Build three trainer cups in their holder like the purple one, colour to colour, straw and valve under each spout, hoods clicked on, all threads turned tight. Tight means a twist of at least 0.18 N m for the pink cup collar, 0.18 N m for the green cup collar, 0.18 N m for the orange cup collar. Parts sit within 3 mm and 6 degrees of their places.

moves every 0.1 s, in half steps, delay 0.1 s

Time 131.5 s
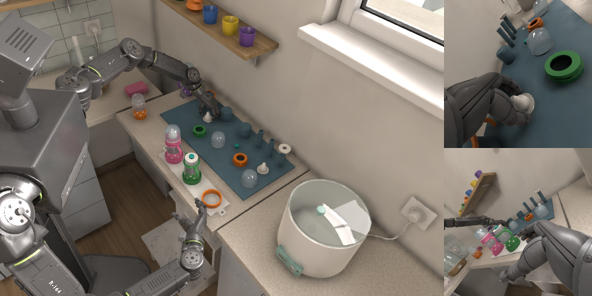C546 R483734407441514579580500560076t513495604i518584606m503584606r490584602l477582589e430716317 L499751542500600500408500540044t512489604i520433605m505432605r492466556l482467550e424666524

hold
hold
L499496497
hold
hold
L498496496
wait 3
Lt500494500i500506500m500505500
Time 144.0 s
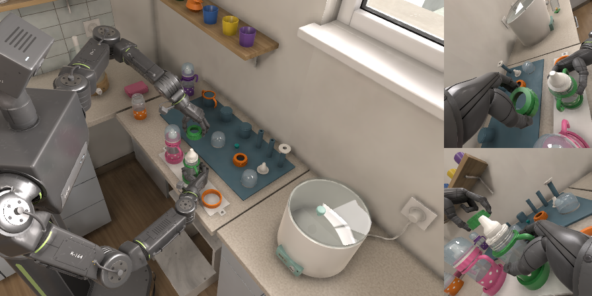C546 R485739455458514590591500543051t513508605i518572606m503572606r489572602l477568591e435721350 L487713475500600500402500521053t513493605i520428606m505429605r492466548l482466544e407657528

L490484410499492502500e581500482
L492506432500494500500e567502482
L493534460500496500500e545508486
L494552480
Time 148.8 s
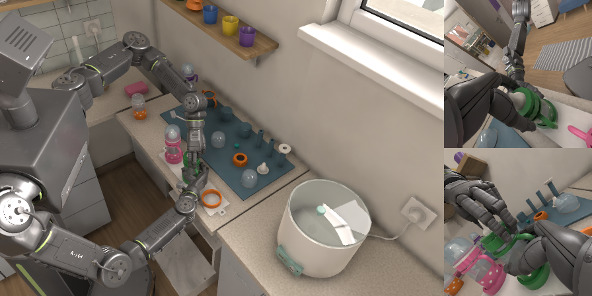C546 R485739455458514590591500543051t513508605i518572605m503572605r490572602l477568591e434720351 L485726456499600502484498599069t513502605i520421606m505421605r491466551l482467546e430658522

L495496497499384497500l500500501
L495496497499386497500r500499503l501501503
L496496495499382497500l501501503e512504496
L499496497501376496500
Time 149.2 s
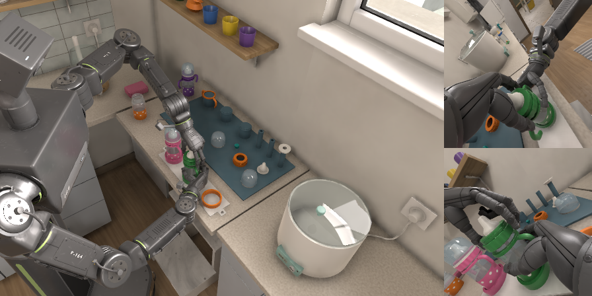C546 R485739455458514590591500543051t513508605i518572605m502572605r490572602l477568591e434720351 L485726456498600501424498565068t512501605i520421606m505421605r492467554l482467547e423658525

L502494497499378494500l500500501
L502494497502388494500
L499496497501402496500e581504457
Re501500503 L497498498502422497500e580480455
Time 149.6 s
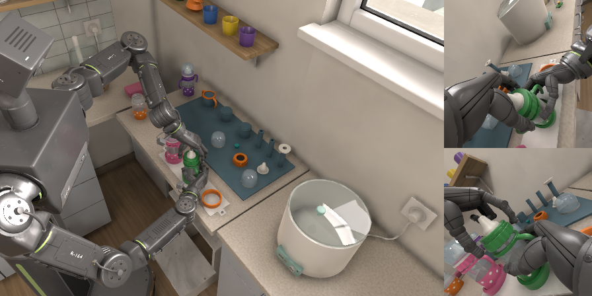C546 R485739455458514590591500543051t513508605i518572605m502572605r490572602l477568591e434721351 L485726456499600499400499493068t512501605i520421606m505421605r492466555l482467550e434660520

L498498499501452498500
L498496499503478499500
hold
hold
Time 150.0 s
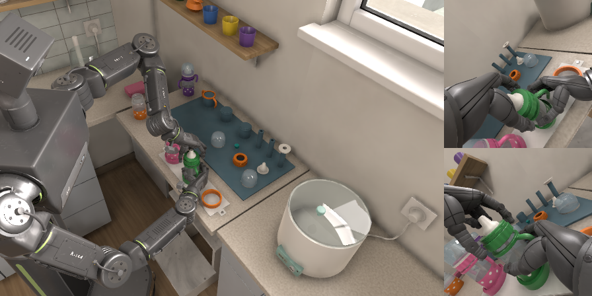C546 R485739455458514590591500543051t513508605i518572605m502572605r490572602l477568591e434721351 L485726456500600499406500466068t512501605i520421606m505421605r492466555l482467550e441657516

hold
Lt500496500i500504500m500505500
L498500499500502500500t500490500i500510500m500510500
Lt500489500i500511500m500512500
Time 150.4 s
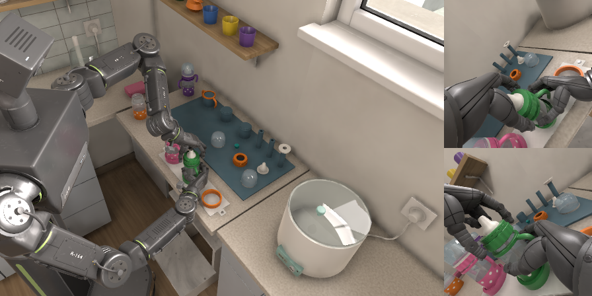C546 R485739455458514590591500542051t513508605i518572605m502572605r490572602l477568591e434721351 L485726456500600500406500466066t512500605i520422606m505422605r492466555l482467550e441657516

L497500498500508500500t500490500i500511500m500512500
L497498498500544500500t500497500i499500500m500502500
L495500497500584500500t501487500i499503500m500505499r500500498l500500499
L494500498500616500500t501477498i499508500m500510498l501500498
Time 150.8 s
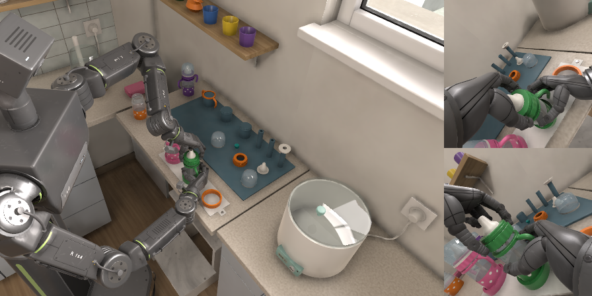C546 R485739455458514590591500543051t513507605i518571605m502572605r490572602l477568591e434721351 L485726455499600500402499479056t513496605i520429606m505428606r492466555l482467550e436657519

L492500502500626500500t501474497i500511499m500512497r500500497
L494500501498626499500i500512499m500514497l501499498
L496500499497620501500r500500498l500500498
L497498501496616499500t500477497i499513499r500500498l500500498
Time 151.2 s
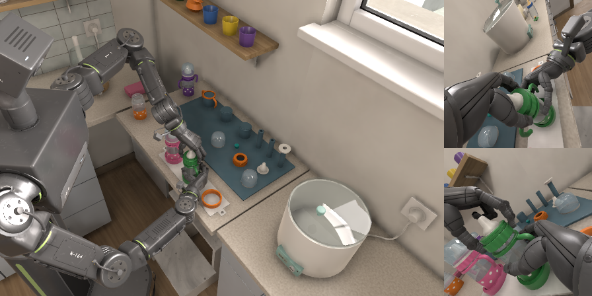C546 R485739455458514590591500542051t513508605i518571605m502572605r490572602l477568591e434721351 L484726456499600502409498541053t513493605i520428606m505427605r492466553l483467548e425657524

L497498501496612499500r500500498l500500498
L499498502497616498500
L500498500498620499500r500500498l500499498
L498498499497628501500
